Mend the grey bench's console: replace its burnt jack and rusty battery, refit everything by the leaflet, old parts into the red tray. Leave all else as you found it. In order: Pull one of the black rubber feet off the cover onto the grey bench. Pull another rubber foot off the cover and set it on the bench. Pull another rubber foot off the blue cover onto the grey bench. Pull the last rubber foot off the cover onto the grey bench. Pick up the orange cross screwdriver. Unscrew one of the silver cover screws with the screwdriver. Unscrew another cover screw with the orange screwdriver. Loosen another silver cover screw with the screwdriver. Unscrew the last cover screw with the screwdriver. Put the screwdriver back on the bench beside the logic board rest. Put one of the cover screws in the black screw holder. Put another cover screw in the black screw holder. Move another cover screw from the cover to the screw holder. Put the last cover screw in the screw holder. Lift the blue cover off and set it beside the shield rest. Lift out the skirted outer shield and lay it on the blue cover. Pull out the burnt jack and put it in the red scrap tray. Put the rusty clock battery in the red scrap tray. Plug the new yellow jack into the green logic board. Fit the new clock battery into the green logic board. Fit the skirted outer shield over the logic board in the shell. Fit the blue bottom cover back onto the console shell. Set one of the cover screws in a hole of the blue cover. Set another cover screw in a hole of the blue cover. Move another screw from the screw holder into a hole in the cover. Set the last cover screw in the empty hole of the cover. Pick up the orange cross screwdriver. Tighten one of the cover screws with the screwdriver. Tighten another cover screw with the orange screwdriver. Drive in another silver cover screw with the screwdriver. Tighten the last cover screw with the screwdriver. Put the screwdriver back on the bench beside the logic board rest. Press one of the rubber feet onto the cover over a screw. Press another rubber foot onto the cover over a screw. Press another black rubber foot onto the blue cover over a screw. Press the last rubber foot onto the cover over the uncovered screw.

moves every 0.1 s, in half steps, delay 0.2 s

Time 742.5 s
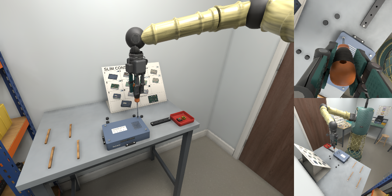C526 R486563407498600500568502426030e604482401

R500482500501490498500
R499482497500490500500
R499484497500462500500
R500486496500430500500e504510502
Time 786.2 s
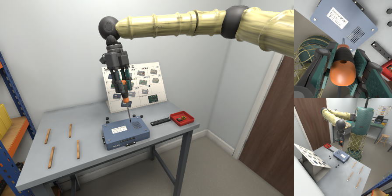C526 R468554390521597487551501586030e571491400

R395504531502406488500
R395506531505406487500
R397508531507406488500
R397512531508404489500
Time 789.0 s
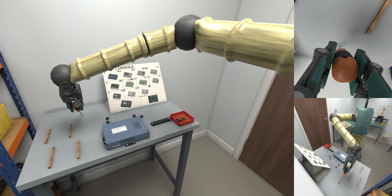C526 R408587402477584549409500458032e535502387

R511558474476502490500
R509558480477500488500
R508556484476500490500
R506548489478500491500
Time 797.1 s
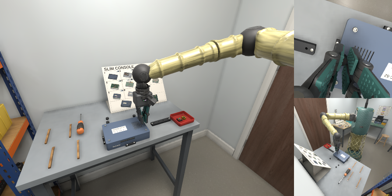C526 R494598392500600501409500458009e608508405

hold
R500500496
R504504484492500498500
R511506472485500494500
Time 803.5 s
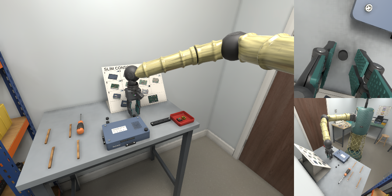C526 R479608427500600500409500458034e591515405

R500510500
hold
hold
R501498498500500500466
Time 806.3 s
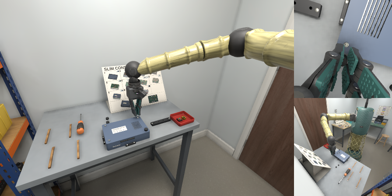C526 R484599412504600492409500458009e597510406

R505504487
R504502488
R502500492
R500500496509500505500
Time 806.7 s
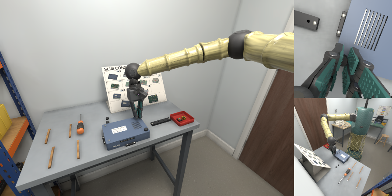C526 R486601409506599488409500457011e597511406

R502502496516500508500
R503504495516500508500
R500504496512500507500
R499504497508500502500
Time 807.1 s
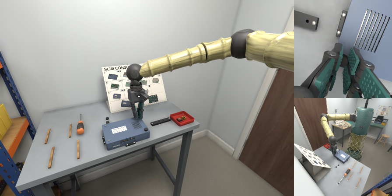C526 R486601408501600496409500458012e600511406

hold
hold
R501508498
R501514498
R501520498
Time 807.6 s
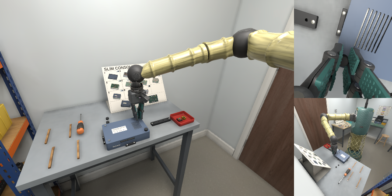C526 R486602408500600500409500458012e601510406

R501528498
R501528498
hold
hold
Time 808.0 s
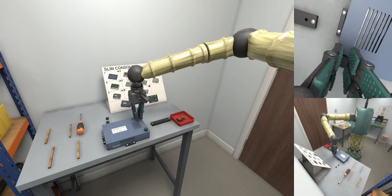C526 R486602408500600501409500458012e601510406

R499518497
R499508497
R501502498
R501498498
R501494498
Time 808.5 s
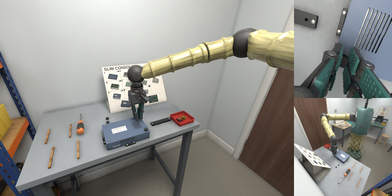C526 R486602408500600500409501458012e601510406

R499492497
R499490497
hold
hold
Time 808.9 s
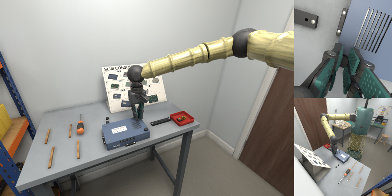C526 R486602408500600500409500458012e601510406

hold
R501500498
R501504498499500502516
hold
hold
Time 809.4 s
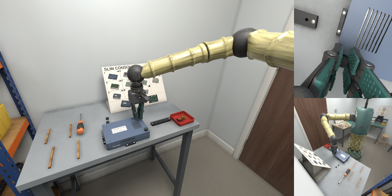C526 R486602408500600501409500458012e601510405

hold
hold
R500488500
R498476499
R485470503
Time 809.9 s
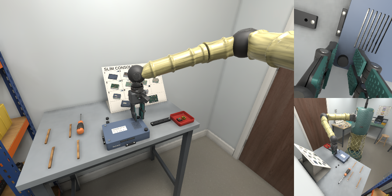C526 R486602408500600500409500458029e601510405

R468472505500500500506
R442476512e444498500
R418482518e422504497
R401490524
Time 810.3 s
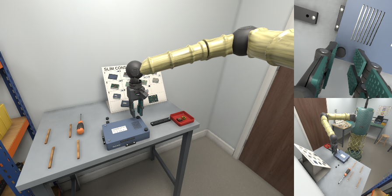C526 R482596409500600500409500458034e596508405

R393496527
R388502527
R391510526
R401520524
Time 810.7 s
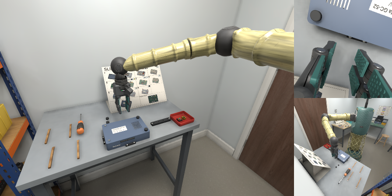C526 R460594415500600499409500458035e573509403

R416530521
R449544511
R479548505
R496534500
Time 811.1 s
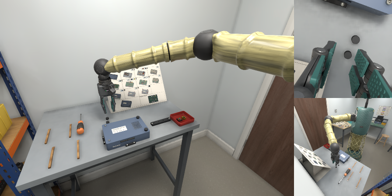C526 R441599420500600499409500458035e554514397

R498510499502500501500
hold
R503498499
R504502500
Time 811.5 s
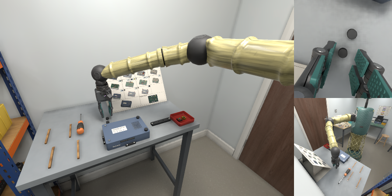C526 R439605420500600500409500458035e553516397

R503514499
R501524498
R501528498
R501524498
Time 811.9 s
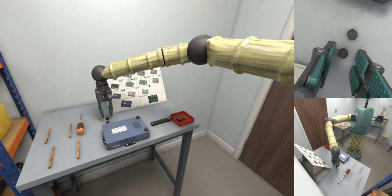C526 R440607420500600500409500458035e553517397

R501516498
R500508500
R500504500
hold
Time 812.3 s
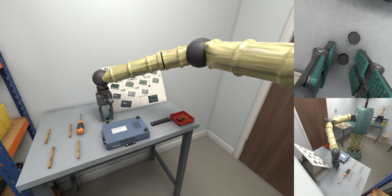C526 R440611420500600500409500458035e552519396

R499500497500500500465
hold
hold
R500498500
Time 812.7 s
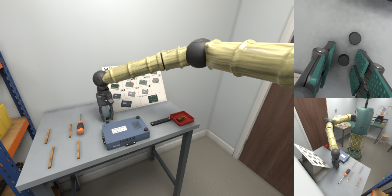C526 R440612420500600500409500458023e552520396

hold
hold
hold
R501476498
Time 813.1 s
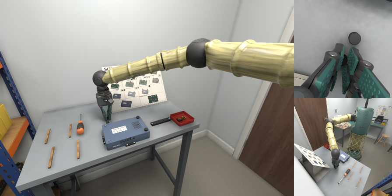C526 R440612420500600500409500458009e552519396

R500454496
R501434485
R503434468e517470507
R505454439e521476507
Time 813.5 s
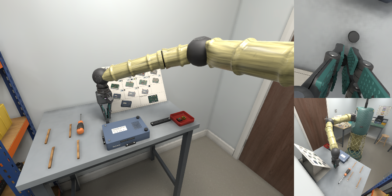C526 R440605419500600500409500458009e554515397

R507482413e513482505
R507500413e510490503
R506502433e504496502
R505504462e502500501
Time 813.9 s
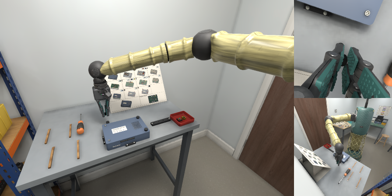C526 R441598405499600501409500458009e558511398

Re500500500
hold
R498500499
hold
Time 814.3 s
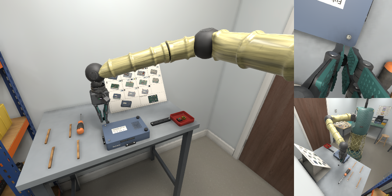C526 R442598398500600500409500458009e558511398

hold
R508504486493500496500
R513508475486500492500
R515510472484500492500
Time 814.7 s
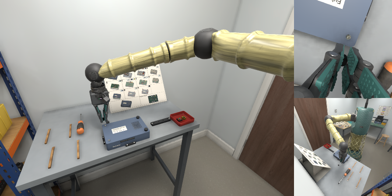C526 R442598398500600499409500458009e558511398

R511508474486500492500
R509504480491500495500
R506502485
R505502491498500499500
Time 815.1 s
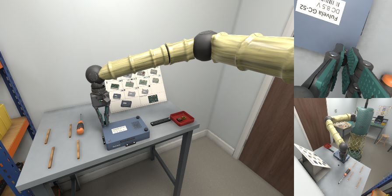C526 R445600392506599489409500458009e558513398

R504502493500500500500
R501502494509500505500
R500502496516500508500
R500502496516500508500
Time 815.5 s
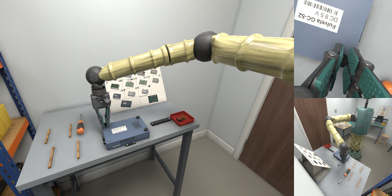C526 R446601391506599489409500458012e559513399

R500504496512500507500
R499504497507500504500
hold
R501502498
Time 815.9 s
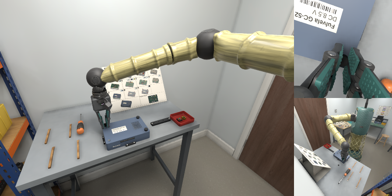C526 R446602390500600499409500458012e561511399

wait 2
R501508498
R501514498
R501522498
R501528498
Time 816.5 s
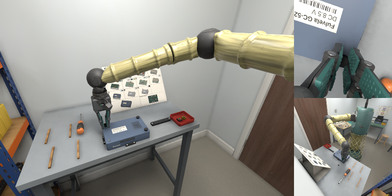C526 R446602390500600500409500458012e561511399

R501530498
hold
hold
R501518498
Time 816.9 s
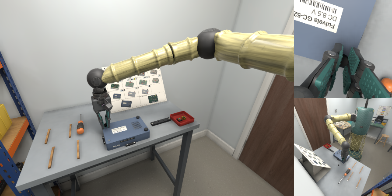C526 R446602390499600500409500458012e561511399

R501508498
R501502498
R501498498
R499494497
R499492497
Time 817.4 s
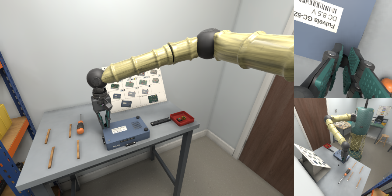C526 R446602390500600500409500458012e561511399

R499490497
R501492498500500500500
hold
R500494500
R500496500
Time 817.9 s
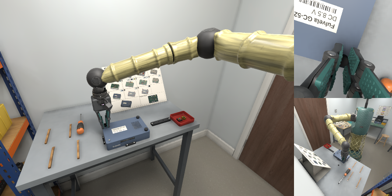C526 R446601390499600500409499458012e561510399

R498500499
R499504497501500498516
R499504497
R501500498
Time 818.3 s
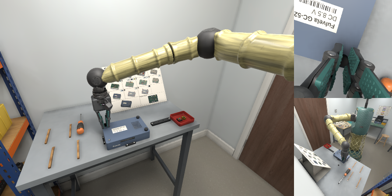C526 R446602390500600500409500458012e561510399

hold
R500498500
R500490500e502502501
R499478502e508498502
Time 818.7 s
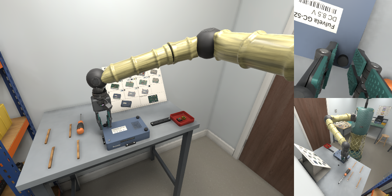C526 R446602390500600500409500458029e560510399

R498474512
R496478529500500500506
R491486552
R488496569
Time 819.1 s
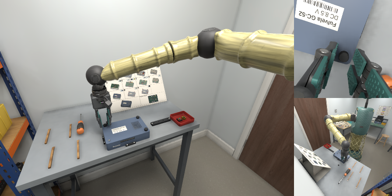C526 R446598392500600500409500458029e561509399

R487508575
R488522569
R494538542
R497544514
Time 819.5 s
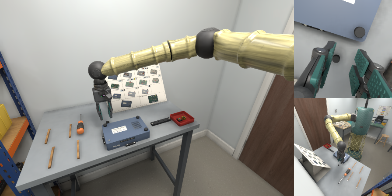C526 R443598407500600500409500458035e559512399

R499528502
hold
R501500498
hold
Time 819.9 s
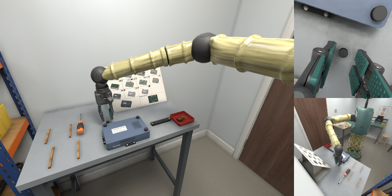C526 R442605411500600500409500458035e557515398

R501502498
R501512498
R502524496
R499528497
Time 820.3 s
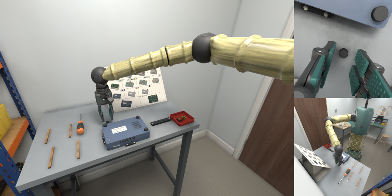C526 R443605410500600500409500458035e557515398

R498524499
R498516499
R501510498
hold
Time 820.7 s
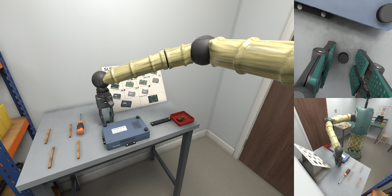C526 R443611410500600500409500458035e556518398

hold
R498500499500500500465
hold
hold
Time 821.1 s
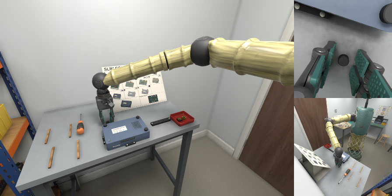C526 R443612410500600500409500458035e556518398

R501498498
hold
hold
hold
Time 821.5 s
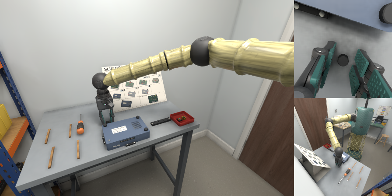C526 R443612410500600500409500458025e556518398

hold
hold
hold
R498482499
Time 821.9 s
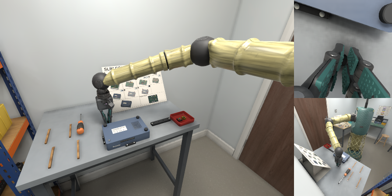C526 R443612410500600500409500458009e556518398

R498462499
R500440496
R504432488
R514448453
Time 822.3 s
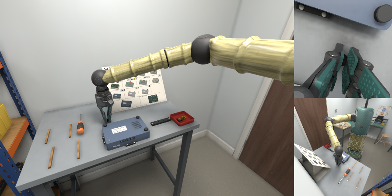C526 R443605410500600500409500458009e557514398

R524476416e529484509
R530494396e529494509
R529498398
R527500403
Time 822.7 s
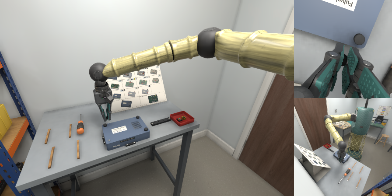C526 R447598395500600501409500458009e563510400

R523502415
R519502431
R516504445
R510502469
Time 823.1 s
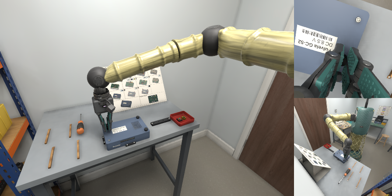C526 R452598377500600501409500458009e565508401

hold
hold
hold
R506504485493500496500
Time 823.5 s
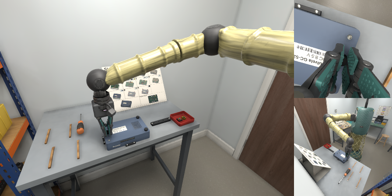C526 R454598373500600500409500458009e565507401

R511508472485500494500
R511510470483500493500
R511508474486500492500
R509506480491500495500
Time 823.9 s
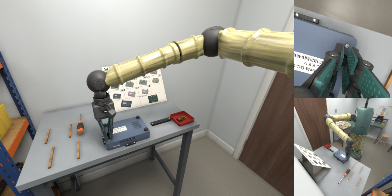C526 R456600368504600492409500458009e565509401

R506504485
R504502488498500499500
R504502493500500500500
R503504495509500505500
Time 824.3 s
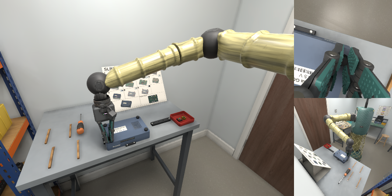C526 R457601365506599488409500458011e565510401

R503506495516500508500
R502508496517500507500
R501510498513500505500
hold
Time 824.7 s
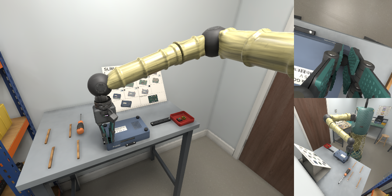C526 R457601364501600497409500458012e566508401

R500510500
hold
hold
R500500500
